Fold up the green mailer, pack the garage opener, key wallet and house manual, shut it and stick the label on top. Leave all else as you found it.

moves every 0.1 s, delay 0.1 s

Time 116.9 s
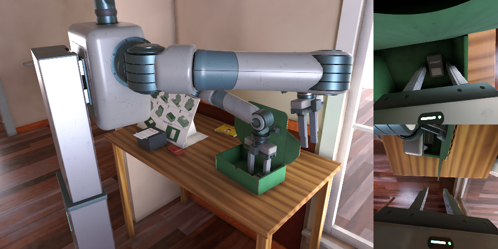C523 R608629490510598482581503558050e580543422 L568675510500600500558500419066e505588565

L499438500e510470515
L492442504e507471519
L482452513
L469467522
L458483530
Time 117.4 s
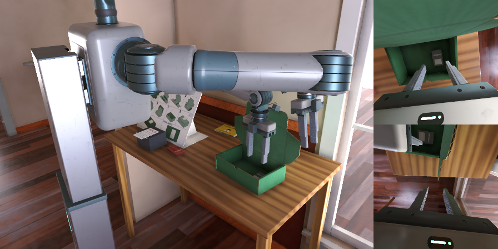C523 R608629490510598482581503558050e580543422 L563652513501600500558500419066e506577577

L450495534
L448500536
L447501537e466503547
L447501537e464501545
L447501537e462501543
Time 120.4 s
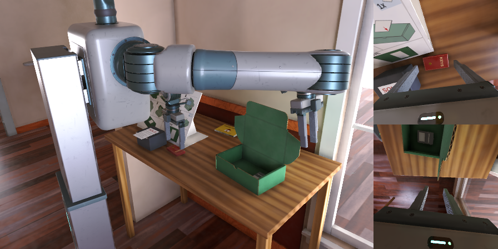C523 R608629490510598482581503558050e580543422 L479672578500600500557500418118e423578637

L499522500
L499519499
L499512499
hold
hold
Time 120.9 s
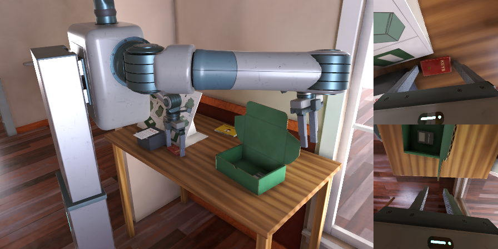C523 R608629490510598482581503558050e580543422 L479679578500600500556500417118e423582635

hold
L499499499500500500468
hold
hold
hold
hold
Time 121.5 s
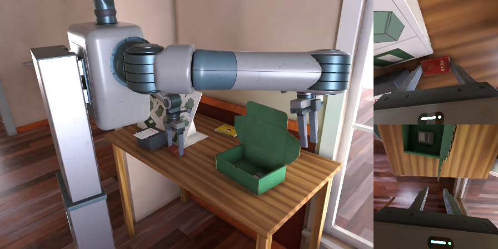C523 R608629490510598482581503558050e580543422 L479679578500600500556500417089e423582635

hold
L500495500
L501476499e503487505
L504455497e506479508
L515447488e520480506
L527451479500499500500e537489500
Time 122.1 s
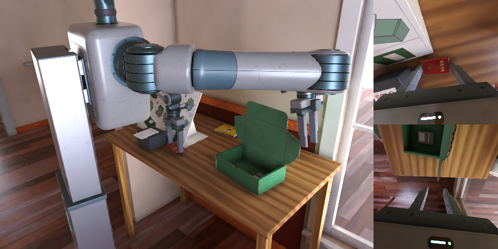C523 R608629490510598481581503558050e580543422 L480670578500600500556500417089e425576637

L539461471e553497493
L546469467500498500500e562500487
L550476465
L552481464
L554488464
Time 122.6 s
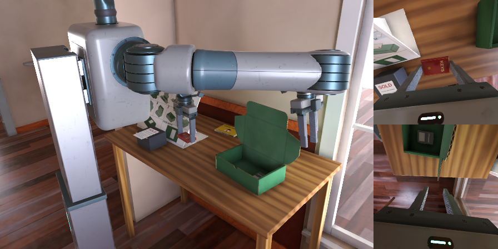C523 R608629490510598481581503558050e580543422 L499655564500600500558500419089e451576631

L555493464
L555497465
L556499465e555503465
L556501466e552501463
L556501466
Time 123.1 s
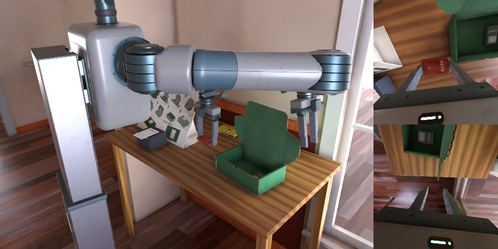C523 R608629490510598482581503558050e580543422 L523653548499600500558500419089e476578615

L555501466
R498499500 L555501466
L556502466
L553501468
L536500479
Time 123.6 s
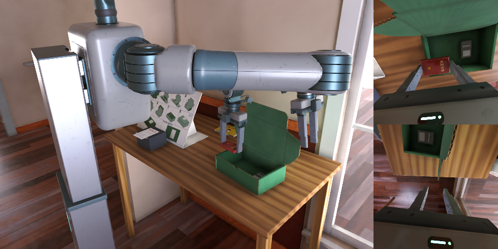C523 R608629490510598482581503558050e580543422 L548654532499600500558500419089e495579594

L517499490
hold
hold
hold
hold
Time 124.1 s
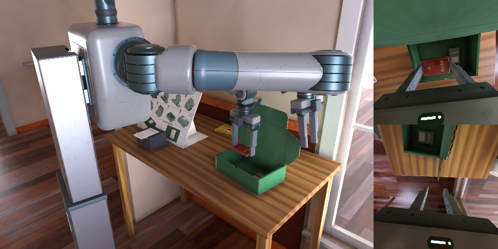C523 R608629490510598482581503558050e580543422 L555654528500600500558500419089e498579591

hold
L499513500e500504497
L498527501
L498539501
L498540501
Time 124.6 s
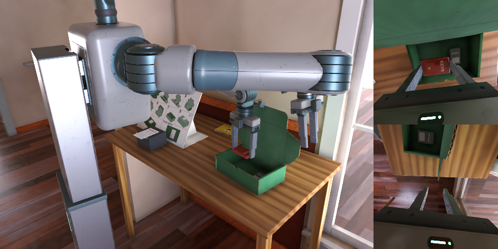C523 R608629490510598482581503558050e580543422 L555660528500600500558500419089e497582589

L498540500
L499536501
L499529500
L499521500
L498511500
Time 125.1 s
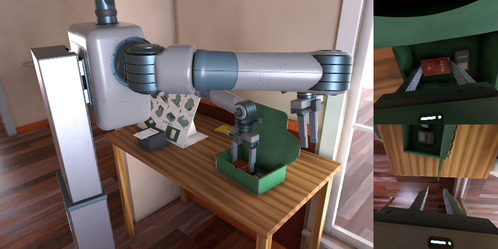C523 R608629490510598482581503558050e580543422 L555676528500600500558500419089e495591585

hold
hold
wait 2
L499500500500500500515
hold
hold
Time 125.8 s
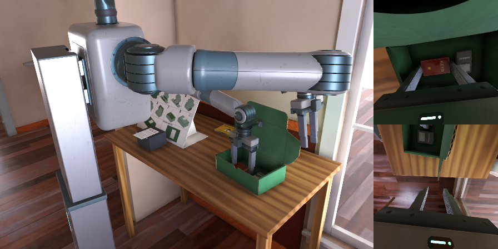C523 R608629490510598482581503558050e580543422 L555679528500600500558500419104e495591585

hold
L499486500e504491503
L499464500e507480509
L499444501e509471514
L498435500e509468514
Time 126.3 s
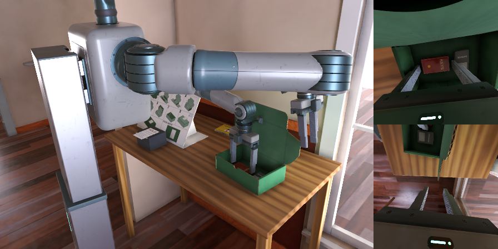C523 R608629490510598482581503558050e580543422 L555669528500600500558500419104e496586588

L492441507500503500500
L480454519500509499500
L467472532500515498500
L458487541500519498500
L456497546500521498500e458491548
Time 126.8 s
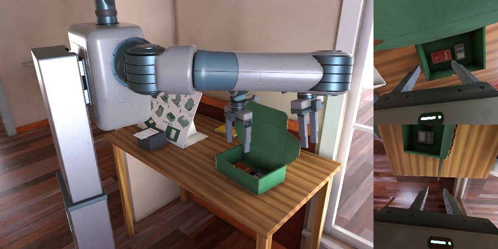C523 R608629490510598482581503558050e580543422 L546651537503600500545499411104e490576603

L459500548500522498500e456489546
L466500550500522498500e455487543
L475500552500523498500e457487538
L486499555500523498500e460485533
L496497558500522497500
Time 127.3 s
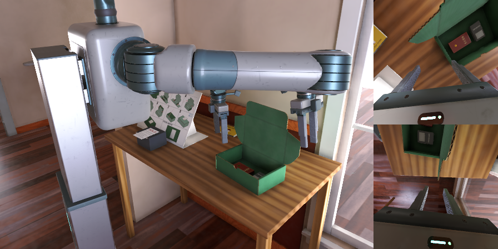C523 R608629490510598482581503558050e580543422 L534651560507600498511497401104e471571622

L506496560500522497500
L514496561500522497500
L519497561500522497500
L520497561500522497500
L519499562500522497500
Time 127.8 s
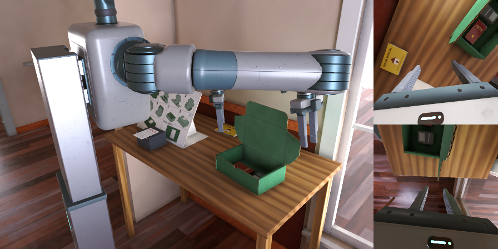C523 R608629490510598482581503558050e580543422 L540650587510599494477496403104e460564631

L517501563501523497500
L516503563501523496500e498496502
L515505562501523496500e501497500
L514507562500522496500
L513510561500522496500
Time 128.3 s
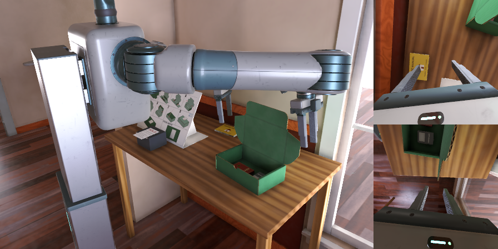C523 R608629490510598482581502558050e580543422 L549652615511599490445498416104e459563632

L511518552501519497500
L507533536501514498500
L503535519501508498500
L500524507
hold
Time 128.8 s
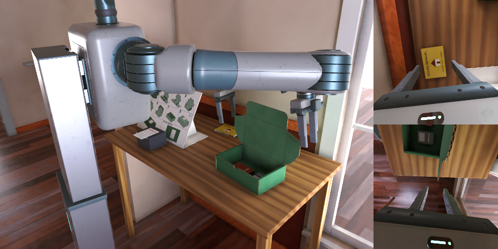C523 R608629490510598482581503558050e580543422 L553663631512598487430499429104e463570627

hold
L499499499501500500500
hold
hold
L501510499500500500515
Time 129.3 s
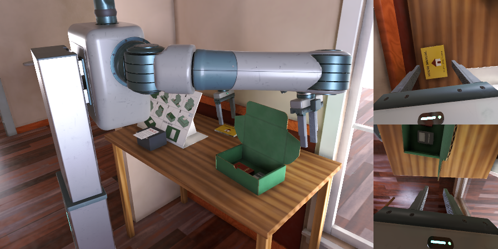C523 R608629490510598482581503558050e580543422 L553664631513598488430500429104e463570627

L502521498
L502530498
L501530499
L500527499
L499521500
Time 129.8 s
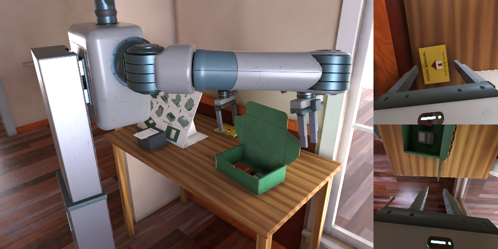C523 R608629490510598482581503558050e580543422 L554676631512598487430500429119e467577622

L499512499
hold
hold
hold
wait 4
L499498499500500500471
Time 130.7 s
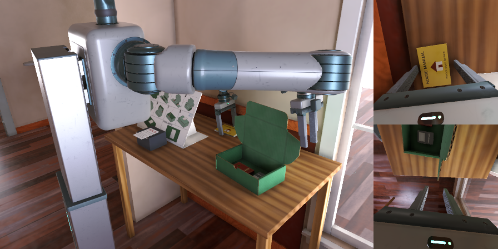C523 R608629490510598482581503558050e580543422 L554679631513598488430500429119e468579621

hold
hold
hold
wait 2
L497487497e499491504
L494467492500499500500e490479515
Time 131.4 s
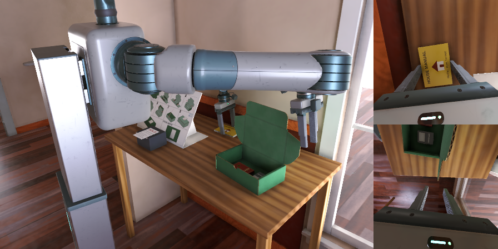C523 R608629490510598482581503558050e580543422 L554679631512598488430500429095e468578621

L490451482500496500500
L486448469500492500500
L484453458499489500500
L483458452499487500500
L482463449499486501500
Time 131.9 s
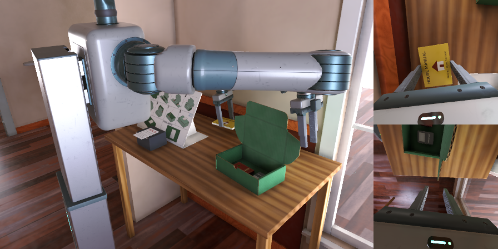C523 R608628490510598482581503558050e580543421 L549660620514598490437501422095e456566632

L480467447499485501500e489485508
L476472446499484501500e491488506
L472477446499483500500e491492505
L468485445499482500500
L465492446499481500500
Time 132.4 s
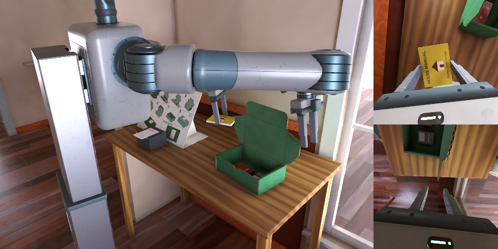C523 R608629490510598482581503558050e580543422 L538647597516598493458501409095e450561635

L467498445499480500500
L472502443499479501500
L481503440499478501500
L491504438500478501500
L501504437500479500500e545523473
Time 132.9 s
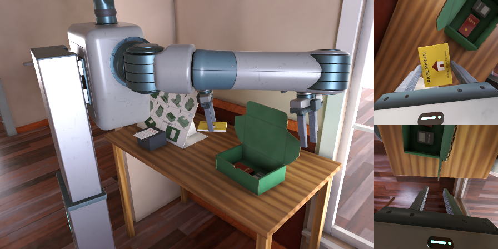C523 R608629490510598481581503558050e580543422 L525647572517598498489500401095e456569631

L509504437500480500500e551523466
L516504439500480500500e553523461
L522505442499480500500e552523456
L530505446499480499500e551521452
L537504450499480499500e548518450
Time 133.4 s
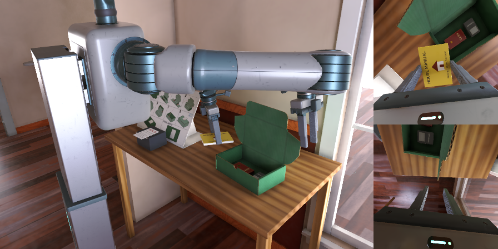C523 R608629490510598482581503558050e580543422 L531650545516599504521500402095e478579613

L542504455500480499500e545515448
L546504460500481499500e542511447
L550504464500482499500e539507447
L552504465500482499500e536505446
L542503472500485499500e528503455
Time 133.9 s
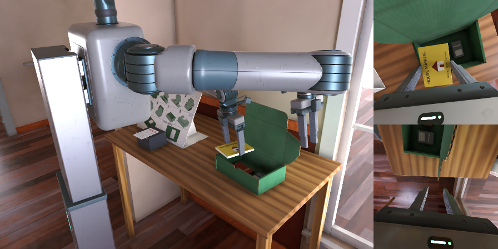C523 R608629490510598482581503558050e580543422 L551652525514599509549501413095e497584588

L524501484
hold
hold
hold
hold
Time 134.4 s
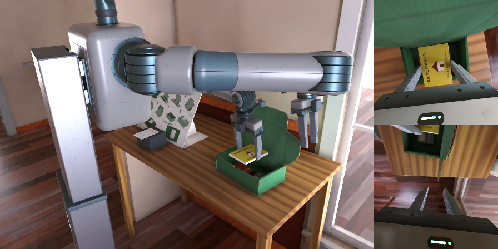C523 R608629490510598482581503558050e580543422 L559653520514598510558500419095e500584582

hold
hold
L499499500
L499499501
hold
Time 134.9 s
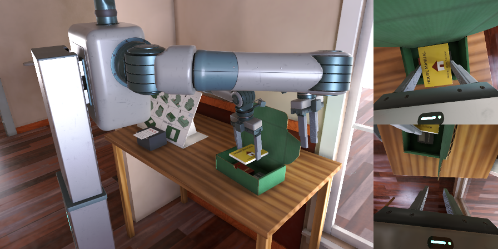C523 R608629490510598482581503558050e580543422 L560653520514598510558500418095e500584582

hold
L499499500
hold
L499501500
L501509502
L503519504
L503528504
L501533502
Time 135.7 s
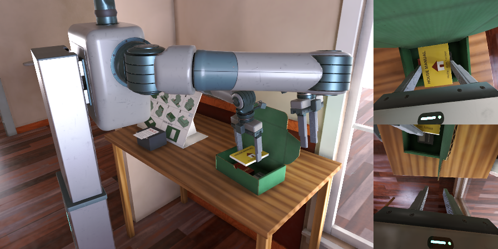C523 R608629490510598482581503558050e580543422 L561658520514599510558500418095e499587581

L499534501
L498531500
L499525500e496510494
L499518500e498506495
L499510501
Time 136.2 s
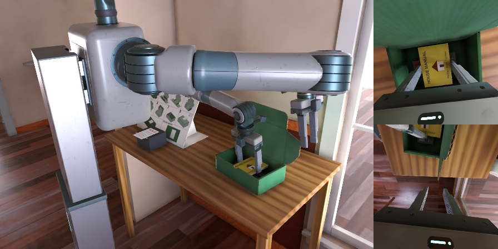C523 R608629490510598482581503558050e580543422 L561672520514598510558500418095e497593578

hold
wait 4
L498498500
hold
hold
hold
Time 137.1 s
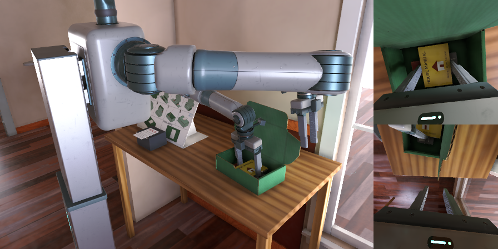C523 R608629490510598482581503558050e580543422 L561674521514598510558500418095e497594578

R498499500500500500511 L499499501500499500520
hold
hold
hold
L498487500
L498466500
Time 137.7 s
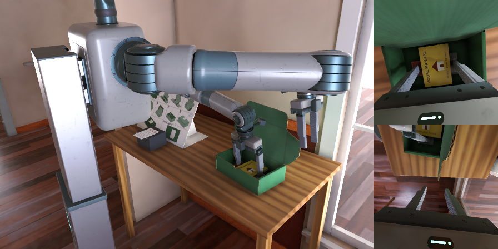C523 R608629490510598482581503558061e580543422 L561674521514598510559500419115e497593578

R499498500 L498447501500501500500
L496438502500502500500e510470514
L490443507500506501500e507469519
L480455515500512503500
L471468523500517505500
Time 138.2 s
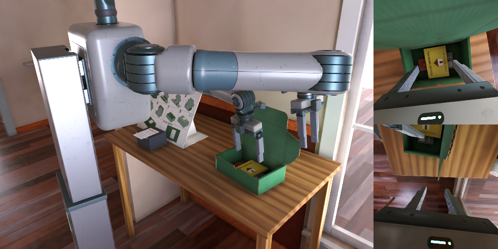C523 R608629490510598482581503558061e580543422 L559651522514598510555500416115e499582586

L466476526501520506500
L465479526501521507500
L466479525501521507500
L467478523500521507500
L468477520500520507500
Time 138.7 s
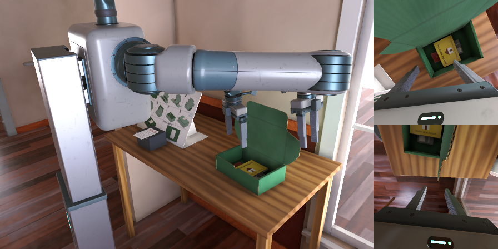C523 R608629490510598482581503558061e580543422 L545641534508599507526505404115e493574601

L469475517501520506500
L471473514501521506500
L473471512501521506500e494475516
L474470509500521507500
L477470508501520507500
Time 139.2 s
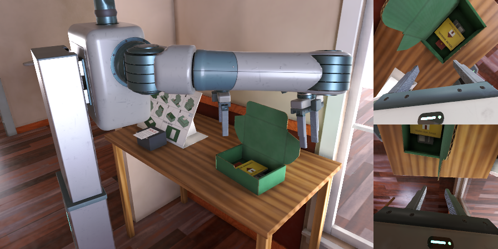C523 R608629490510598482581503558061e580543421 L533629541502600507494507400115e489564610

L481471508501520507500
L486476511501521506500e498476508
L492482515500521506500e497470509
L500489521500521506500e497471508
L507495526500520506500
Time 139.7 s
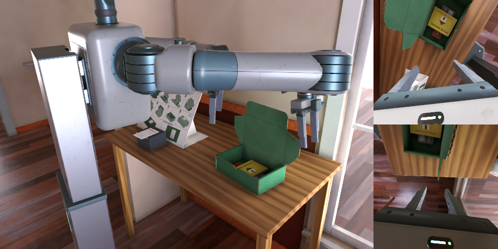C523 R608629490510598482581503558061e580543422 L527619546495599509461506408115e488552614

L514503532501520506500
L521509538501520506500
L526514542501521506500
L530518544501521505500
R494501507 L533520541501520505500
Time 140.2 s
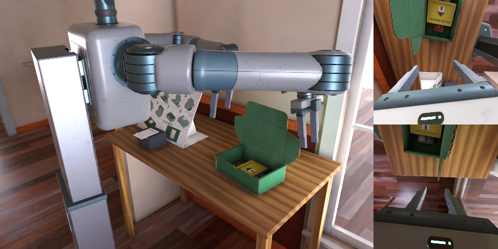C523 R608629490510598482581503558061e580543422 L536622561488599512434502425115e486551615

R486504518e501501519 L535521533501519504500
R480506526 L535519515501515503500
R478506528 L532515493
R479505526 L528510476e527506470
R480504523 L524507469500501499500e527504469
